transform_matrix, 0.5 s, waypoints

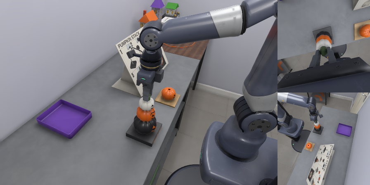R 424 88 208, 0 1 -100, 1 -100 -1, 24. Base. Camera 259 574 630, 30 -72 -63, -91 -41 3
matrix: 1.000 0.006 0.000 0.424 0.006 -1.000 0.005 0.088 0.000 -0.005 -1.000 0.208; gripper: 0.024
base: 0.000 0.000 0.000

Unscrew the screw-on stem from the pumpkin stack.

matrix: 1.000 0.008 0.001 0.424 0.008 -1.000 0.007 0.087 0.001 -0.007 -1.000 0.207; gripper: 0.034
